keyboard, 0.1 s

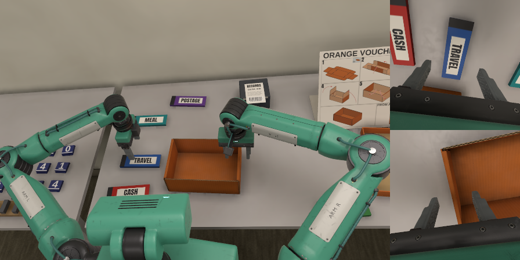R 16 946 671, 0 100 0, -99 0 13, 60. L -361 968 760, 0 100 -1, 9 1 100, 84. Base. Camera 1070, -10 76 64, 99 14 0

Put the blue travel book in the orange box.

L> d1 f22 s1
